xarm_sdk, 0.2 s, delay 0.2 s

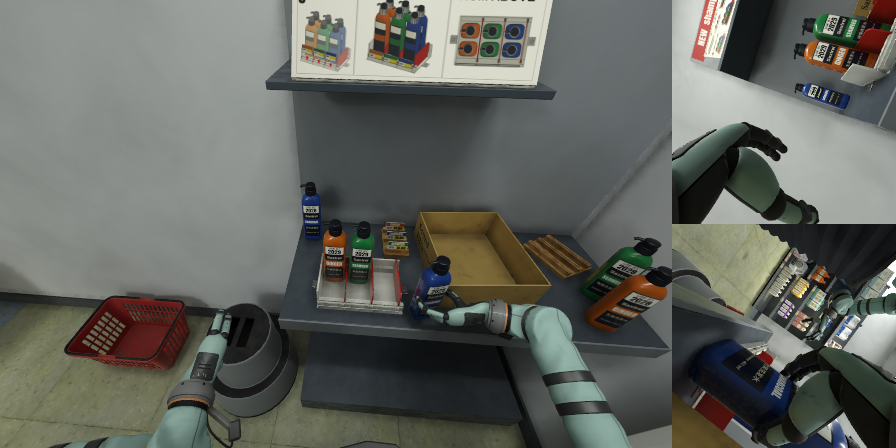R 401 -310 913, 93 27 -26, -28 96 0, 57, tips 13 5 105, 18 74 106, 4 75 106. L 393 160 917, 74 15 -66, -66 36 -66, 65, tips 12 0 104, 18 -78 105, 3 -78 105. Base. Head -11 38. Camera 112 -17 1437, 73 -15 -67, -19 -98 1
right.set_servo_cartesian([400.8, -310.2, 912.9, 180.0, 75.2, -163.5])
right.set_gripper_position(605)
right.move_thumb(12.7, 4.5, 104.6)
right.move_index(18.0, 74.0, 105.6)
right.move_middle(3.6, 75.1, 105.5)
left.set_servo_cartesian([392.7, 159.8, 917.2, -135.0, 21.3, -98.5])
left.set_gripper_position(684)
left.move_thumb(12.2, -0.5, 104.4)
left.move_index(17.5, -78.1, 105.3)
left.move_middle(3.0, -77.7, 105.4)
base.move(0.0, 0.0, 0.0)
head.move(-11.2, 37.8)

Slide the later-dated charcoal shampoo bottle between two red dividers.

right.set_servo_cartesian([400.6, -310.4, 913.2, 179.9, 75.2, -163.6])
right.set_gripper_position(380)
right.move_thumb(16.7, 50.3, 91.1)
right.move_index(16.7, 42.7, 99.4)
right.move_middle(3.5, 55.7, 101.4)
left.set_servo_cartesian([392.8, 159.7, 917.1, -135.0, 21.4, -98.5])
left.set_gripper_position(687)
left.move_thumb(12.4, -0.2, 104.4)
left.move_index(17.5, -78.2, 105.3)
left.move_middle(3.0, -77.8, 105.4)
base.move(-0.1, 0.0, 0.0)
